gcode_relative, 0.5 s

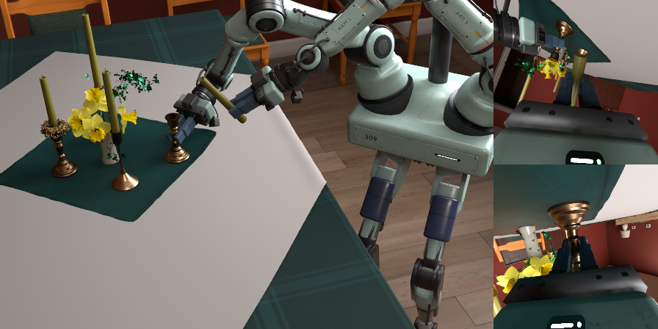R 326 -545 66, 94 -5 -35, 5 100 -1, 18. L 301 -372 181, 44 -72 -54, 77 61 -18, 18. Camera 1510 396 1021, -70 -43 -58, -50 87 -4

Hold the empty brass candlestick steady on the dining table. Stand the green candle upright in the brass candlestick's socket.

T1 G91 G1 X0.0 Y0.0 Z0.0 A0.0 B0.0 C0.0 S0.0
T2 G91 G1 X5.7 Y-105.4 Z18.6 A-11.6 B-16.5 C-10.0 S0.0
